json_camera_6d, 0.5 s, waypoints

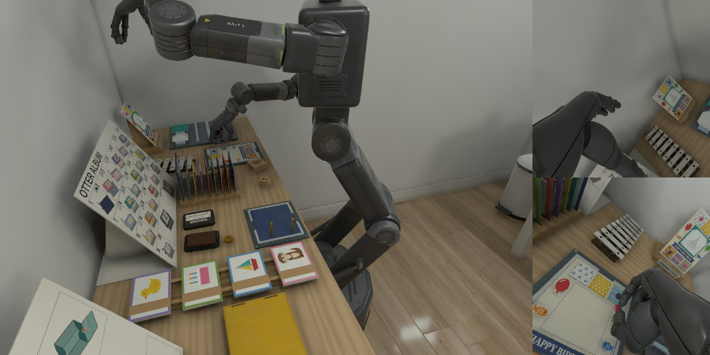R -181 -137 1307, 5 84 54, -97 17 -18, 1, tips 18 34 106, 19 57 108, 6 44 66, -10 41 58, -22 41 53. L -389 -427 978, 5 81 58, 98 7 -18, 96, tips 15 12 123, 21 -106 124, 4 -106 125, -13 -107 122, -28 -104 102. Base. Camera 1419, -5 -84 -54
{"right": {"position": [-0.181, -0.137, 1.307], "rotation": [0.241, 0.514, -0.823, -0.969, 0.173, -0.176], "gripper": 0.001, "thumb": [0.018, 0.034, 0.106], "index": [0.019, 0.057, 0.108], "middle": [0.006, 0.044, 0.066], "ring": [-0.010, 0.041, 0.058], "little": [-0.022, 0.041, 0.053]}, "left": {"position": [-0.389, -0.427, 0.978], "rotation": [0.187, -0.582, 0.791, 0.981, 0.073, -0.177], "gripper": 0.096, "thumb": [0.015, 0.012, 0.123], "index": [0.021, -0.106, 0.124], "middle": [0.004, -0.106, 0.125], "ring": [-0.013, -0.107, 0.122], "little": [-0.028, -0.104, 0.102]}, "base": [0.000, 0.000, 0.000]}

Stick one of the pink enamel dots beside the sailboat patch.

{"right": {"position": [-0.195, -0.080, 1.237], "rotation": [0.241, 0.515, -0.823, -0.969, 0.172, -0.177], "gripper": 0.000, "thumb": [0.018, 0.036, 0.105], "index": [0.019, 0.053, 0.107], "middle": [0.006, 0.044, 0.067], "ring": [-0.010, 0.041, 0.060], "little": [-0.022, 0.041, 0.054]}, "left": {"position": [-0.389, -0.427, 0.978], "rotation": [0.187, -0.583, 0.791, 0.981, 0.074, -0.177], "gripper": 0.096, "thumb": [0.015, 0.012, 0.123], "index": [0.021, -0.106, 0.124], "middle": [0.004, -0.106, 0.125], "ring": [-0.013, -0.107, 0.122], "little": [-0.028, -0.104, 0.102]}, "base": [0.000, 0.000, 0.000]}
